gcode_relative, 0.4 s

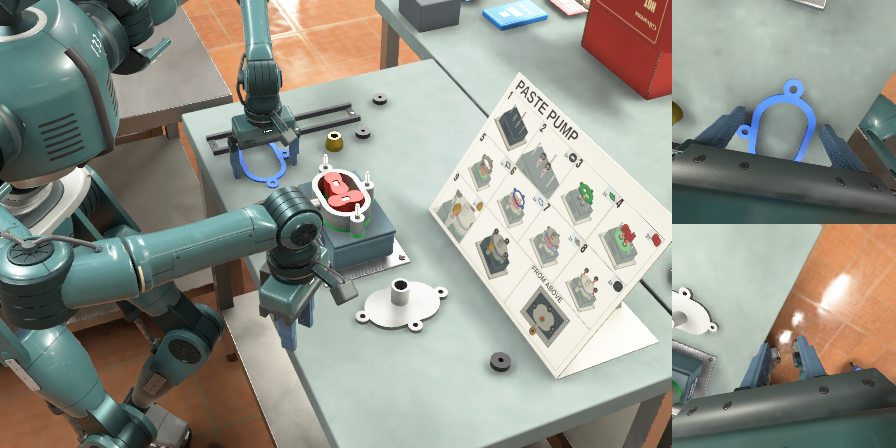R 537 -141 143, 0 0 -100, -7 -100 0, 37. L 257 314 15, -6 6 -100, -71 -70 0, 104. Base. Camera 879 -829 1044, -28 68 -68, 92 38 0

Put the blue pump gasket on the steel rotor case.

T2 G91 G1 X-0.2 Y-0.1 Z-0.3 A0.0 B0.0 C0.0 S61.9
